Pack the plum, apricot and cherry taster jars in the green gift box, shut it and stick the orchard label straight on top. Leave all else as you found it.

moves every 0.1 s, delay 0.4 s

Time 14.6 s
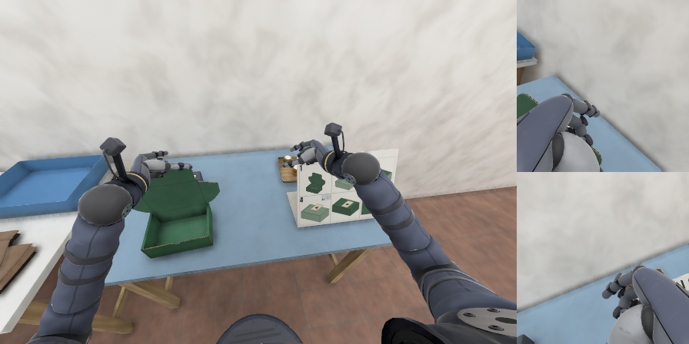C544 R526589358424556532538499592045t515506625i515588626m506544574r490540566l479539559e604612275 L439583347556540573581494441072t515512623i516395624m506456575r490460566l479461560e403622253 E492544

R500500499 B500500417
B500500417
B500500418
B500500419
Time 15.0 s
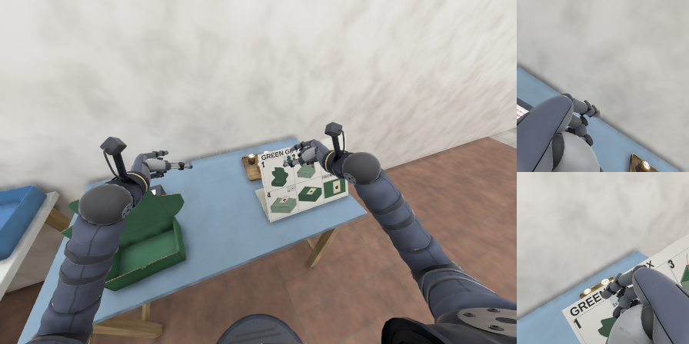C544 R526589358424556532538499592045t515506625i515588626m506544574r490540566l479539559e604612274 L439583347556540573581494442072t515512623i516395624m506456575r490460566l479461560e403622254 E492544

B500500421
B500500424
B500500428
B500500432
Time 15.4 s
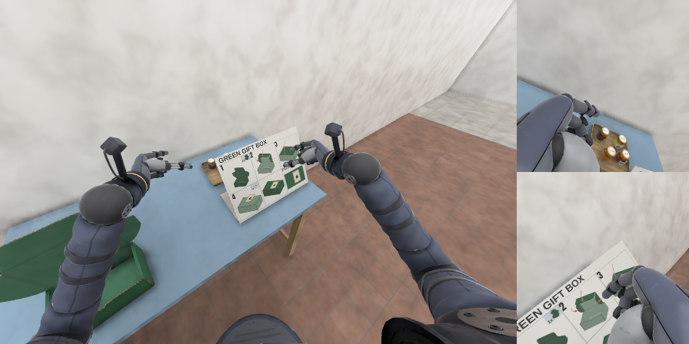C544 R526589358424556532539499592045t515506625i515588626m506544574r490540566l479539559e602612277 L439583347556540573581494442072t515512623i516395624m506456575r490460566l479461560e402622251 E492544

B500500437
R499500500 B500500443
B500500449
L499500499 B500500456
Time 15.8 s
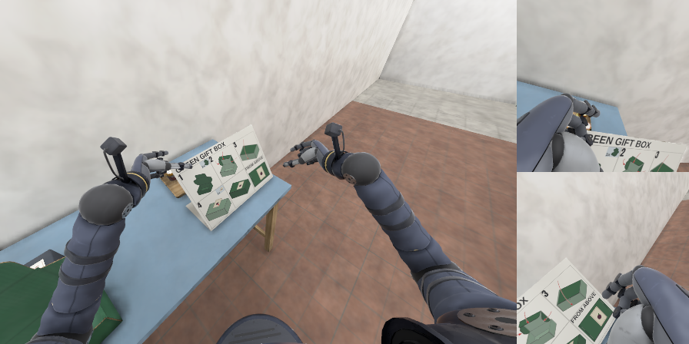C544 R526589358424556532539499592045t515506625i515588626m506544574r490540566l479539559e602612277 L439583347556540573581494442072t515512623i516395624m506456575r490460566l479461560e402622251 E492544

R499499500 B500500463
B500500470
L499500500 B500500477
R499500500500499500500 B500500486
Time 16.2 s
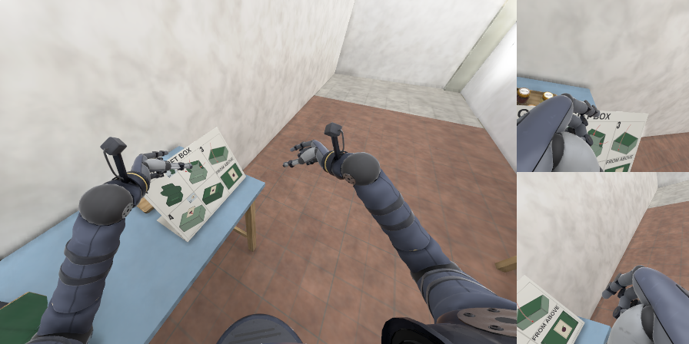C544 R526589358424556532539499592045t515506625i515588626m506544574r490540566l479539559e602612277 L439583347556540573581494442072t515512623i516395624m506456575r490460566l479461560e402622251 E492544

R498500500 L498500499 B500500494
B506500499
B517500500
B531500500
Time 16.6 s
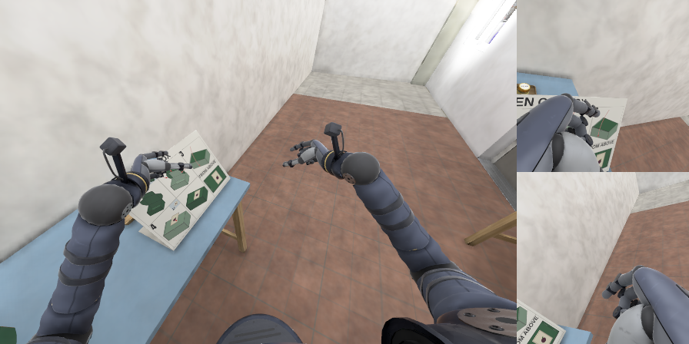C544 R526589358424556532539499592045t515506625i515588626m506544574r490540566l479539559e602612277 L438583347556540573581494442072t515512623i516395624m506456575r490460566l479461560e402622251 E492544

B543500500
B552500501
B558500501
B560500500
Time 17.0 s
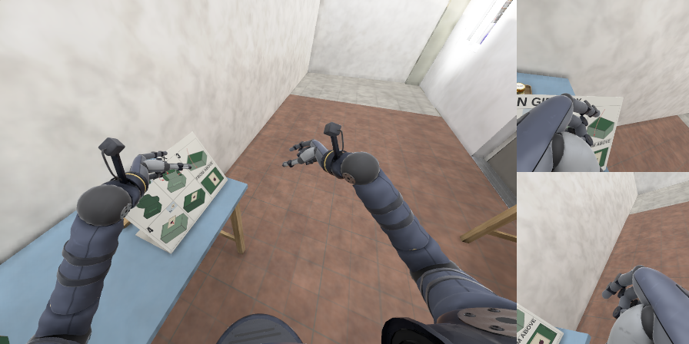C544 R526588359423556532538499593045t515506625i515588626m506544574r490540566l479539559e602612280 L438582347556539573581494442072t515512623i516395624m506456575r490460566l479461560e401622252 E492544

B558500500
B552500500
B543500500
B532500500
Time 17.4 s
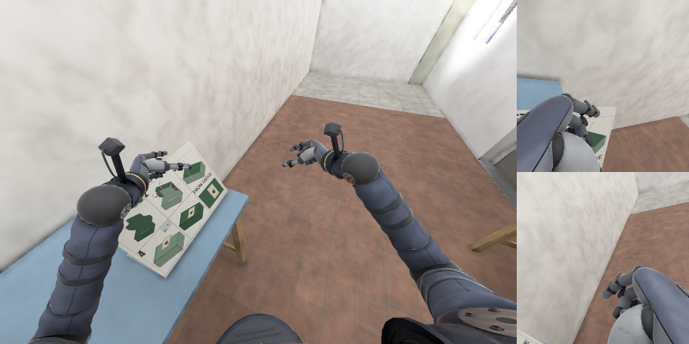C544 R526589358423556532538499592045t515506625i515588626m506544574r490540566l479539559e601612281 L438583347556540573581494442072t515512623i516395624m506456575r490460566l479461560e401622253 E492544

B518500500
B506500502
B500500511
B499500524
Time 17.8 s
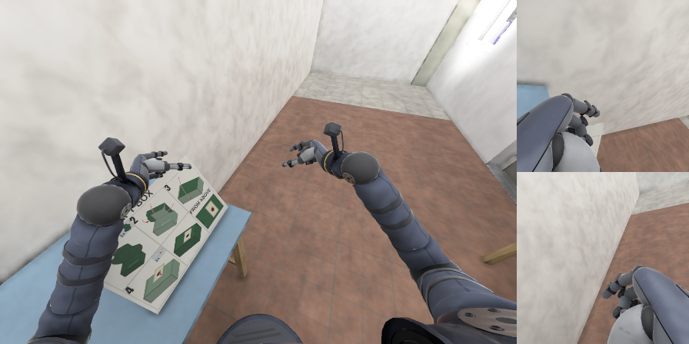C545 R526589358423556531538500593044t515506625i515588626m506544574r490540566l479539559e602612277 L438583347556540573581494442072t515512623i516395624m506456575r490460566l479461560e401621249 E492544

L499500500 B499500537
R497501502 B500500548
L498500501 B500500558
L498500499 B500500566
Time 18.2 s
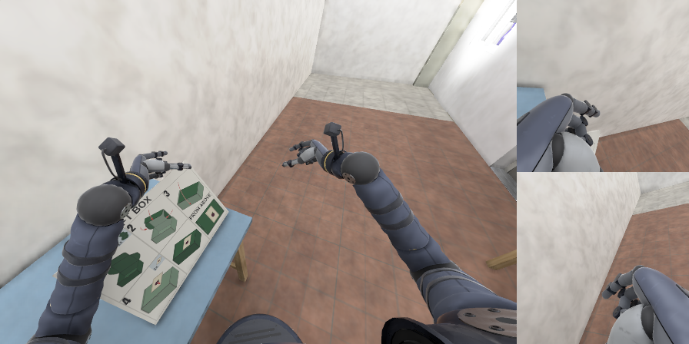C544 R526589359423556532538499593045t515506625i515588626m506544574r490540566l479539559e602612278 L438583347556540573581494442072t515512623i516395624m506456575r490460566l479461560e401622250 E492544

B500500571
R499499499 B500500574
B500500575
L500500500 B500500573
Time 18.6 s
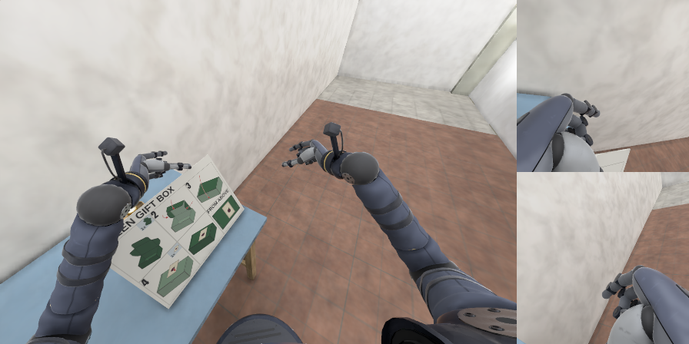C544 R525589358423556532538500593045t515506625i515588626m506544574r490540566l479539559e600612280 L438583347556540573581494442072t515512623i516395624m506456575r490460566l479461560e400621247 E492544

B500500569
B500500563
B500500555
R501500500 L501499500 B500500545
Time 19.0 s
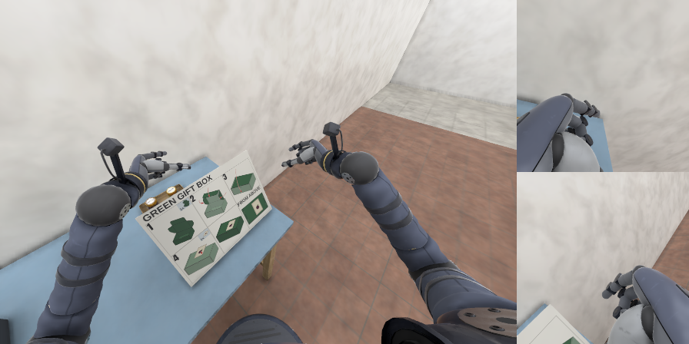C544 R525589358423556532538499593045t515506625i515588626m506544574r490540566l479539559e601612278 L438583347556540573581494442072t515512623i516395624m506456575r490460566l479461560e401621250 E492544

B500500533
R502500500 B500500520
L502500500
R502500499 L503500501
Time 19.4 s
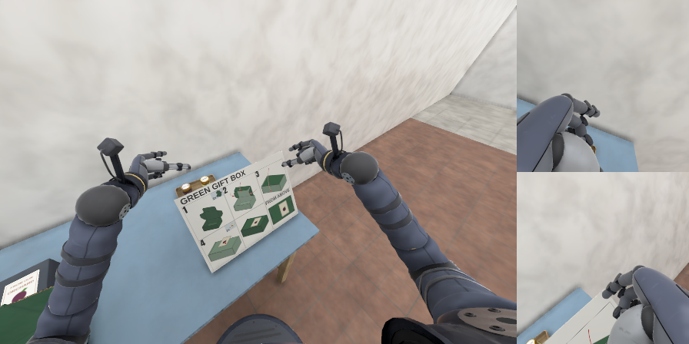C544 R525589359423556532538499593045t515506625i515588626m506544574r490540566l479539559e600612280 L438583347556540573581494442072t515512623i516395624m506456575r490460566l479461560e401621248 E492544

hold
L500500500
hold
hold
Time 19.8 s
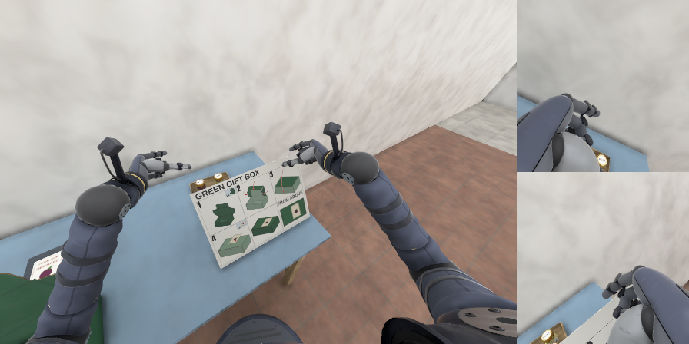C544 R525589359424556532538499592045t515506625i515588626m506544574r490540566l479539559e602612278 L438583347556540573581494442072t515512623i516395624m506456575r490460566l479461560e401621250 E492544

R500500500
hold
hold
hold
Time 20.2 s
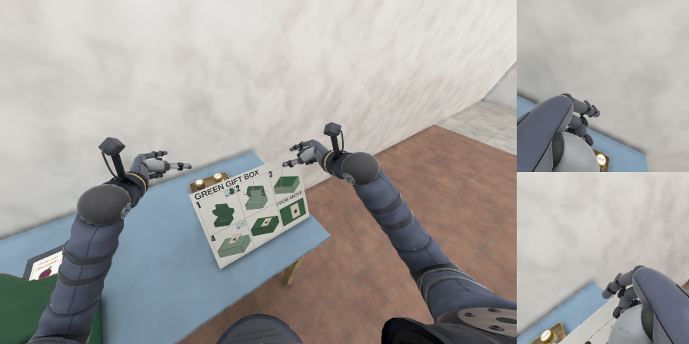C544 R526589358423556532538499593045t515506625i515588626m506544574r490540566l479539559e602612278 L438583347556540573581494442072t515512623i516395624m506456575r490460566l479461560e401622250 E492544

E503500
E520502
E550504
E584507
E610509
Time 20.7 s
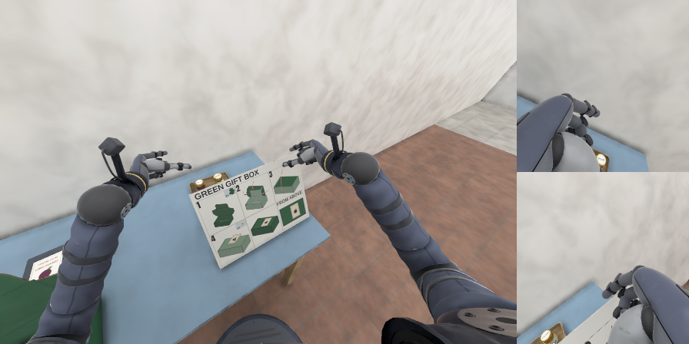C544 R526589358423556532538499593045t515506625i515588626m506544574r490540566l479539559e602612278 L438583347556540573581494442072t515512623i516395624m506456575r490460566l479461560e401622250 E492544

E620511
E613510
E588508
E553505
